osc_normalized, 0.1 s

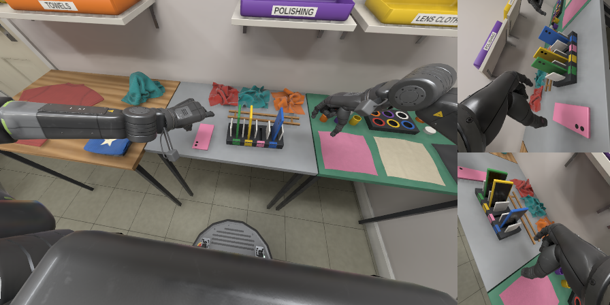R 491 -253 171, 0 0 -100, 83 55 0, 50, tips 15 2 125, 15 91 126, 7 44 74, -10 41 66, -21 39 60. L 470 169 145, 55 1 -83, -50 80 -32, 57, tips 15 3 124, 15 -96 125, 6 -44 74, -10 -40 66, -22 -39 60. Base. Head 8 54. Camera 96 10 556, 53 8 -85, 14 -99 -1

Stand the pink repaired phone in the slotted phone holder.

[0.000, 0.000, 0.000, 0.000, 0.000, 0.000, -0.05, 0.000, 0.000, 0.000, 0.000, 0.000, 0.000, 0.000, 0.000, 0.000, 0.000, 0.000, 0.000, 0.000, 0.000, 0.000, -0.011, 0.011, -0.044, 0.058, -0.061, -0.059, -0.20, 0.000, 0.000, 0.000, 0.000, 0.000, 0.000, 0.000, 0.000, 0.000, 0.000, 0.000, 0.000, 0.000, 0.000, 0.000, 0.000, 0.000, 0.000, 0.000, 0.000]
